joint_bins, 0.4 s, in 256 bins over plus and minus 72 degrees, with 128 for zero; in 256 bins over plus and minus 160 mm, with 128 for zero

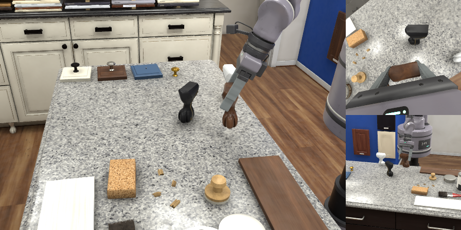R joints 48 40 120 42 -5 -21, 349 -375 119, 22 -32 -92, -91 -41 -8, 76. Torso joints 313. Camera 1124 -30 563, -71 -48 -51, -57 82 2

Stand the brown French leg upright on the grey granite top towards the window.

133 124 144 149 105 138 172 128
